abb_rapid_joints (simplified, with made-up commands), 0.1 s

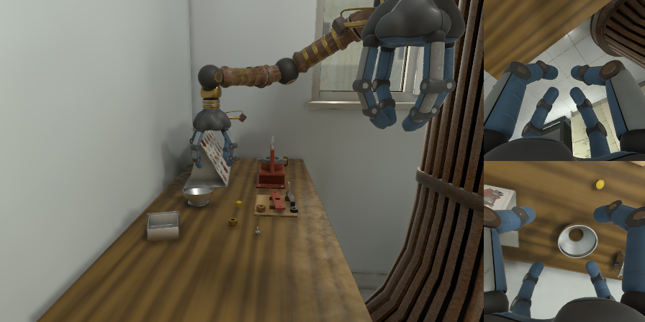R joints 44 60 -90 89 61 -90 -5, 706 -215 152, -2 0 -100, 64 77 -1, 122, tips 0 -71 179, 70 0 178, 0 71 179, -70 0 178. L joints -87 -63 97 140 77 -115 133, 413 417 367, 0 0 -100, 0 -100 0, 36, tips 0 28 179, 27 0 179, 0 -27 179, -27 0 179. Torso joints 524. Base. Camera 703 892 420, -9 -97 -24, -100 9 0
T_ROB_R: MoveAbsJ [44.0,60.5,-90.3,88.6,60.9,-89.6,-5.1], v10, fine, tool0;
T_ROB_R: g_MoveTo 122.1;
T_ROB_R: Set_thumb [0.0,-70.7,178.7];
T_ROB_R: Set_index [70.4,-0.1,178.4];
T_ROB_R: Set_middle [0.3,71.0,178.7];
T_ROB_R: Set_ring [-70.3,0.0,178.4];
T_ROB_L: MoveAbsJ [-87.5,-62.5,97.5,139.9,76.6,-115.3,132.5], v10, fine, tool0;
T_ROB_L: g_MoveTo 35.6;
T_ROB_L: Set_thumb [0.0,27.9,178.9];
T_ROB_L: Set_index [27.3,0.0,178.7];
T_ROB_L: Set_middle [0.0,-27.3,178.7];
T_ROB_L: Set_ring [-27.3,0.0,178.7];
Set_torso [523.7];
Set_base [0.0,0.0,0.0];

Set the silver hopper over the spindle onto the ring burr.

T_ROB_R: MoveAbsJ [37.3,60.6,-89.2,79.7,60.6,-85.5,-6.8], v400, fine, tool0;
T_ROB_R: g_MoveTo 122.6;
T_ROB_R: Set_thumb [0.0,-70.5,178.7];
T_ROB_R: Set_index [70.8,-0.1,178.4];
T_ROB_R: Set_middle [0.3,71.4,178.7];
T_ROB_R: Set_ring [-70.3,0.0,178.3];
T_ROB_L: MoveAbsJ [-87.4,-62.4,97.4,139.9,76.5,-115.2,132.4], v10, fine, tool0;
T_ROB_L: g_MoveTo 35.3;
T_ROB_L: Set_thumb [0.0,27.3,179.3];
T_ROB_L: Set_index [27.3,0.0,179.3];
T_ROB_L: Set_middle [0.0,-27.3,179.3];
T_ROB_L: Set_ring [-27.3,0.0,179.3];
Set_base [0.1,0.0,0.0];
